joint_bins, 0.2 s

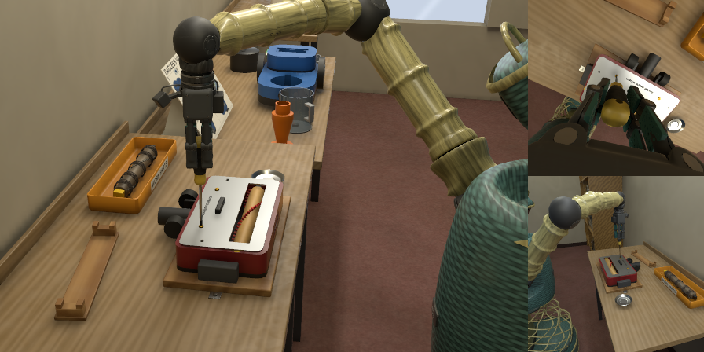R joints 142 33 60 96 132 89 42, 682 -114 201, 0 1 -100, 18 -98 -1, 31. Torso joints 403. Camera 432 1051 744, 9 -89 -44, -99 -11 2

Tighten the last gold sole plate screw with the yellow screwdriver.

138 121 111 127 139 120 205 49 128
